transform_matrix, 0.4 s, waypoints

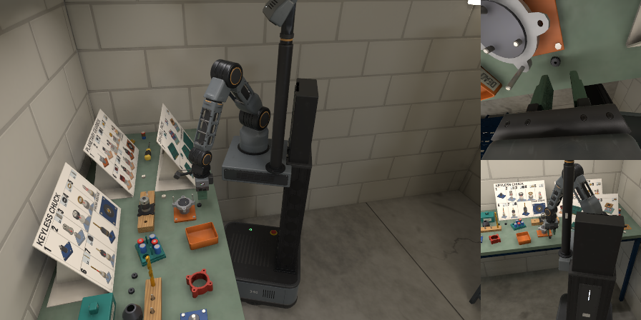R 239 316 61, 1 0 -100, 34 -94 0, 32. Base. Camera -89 1348 915, 13 -83 -54, -99 -16 1
matrix: 0.942 0.336 0.015 0.239 0.336 -0.942 0.004 0.316 0.015 0.002 -1.000 0.061; gripper: 0.032
base: 0.000 0.000 0.000

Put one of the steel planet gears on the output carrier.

matrix: 0.858 0.513 0.014 0.240 0.513 -0.858 0.004 0.321 0.015 0.004 -1.000 0.054
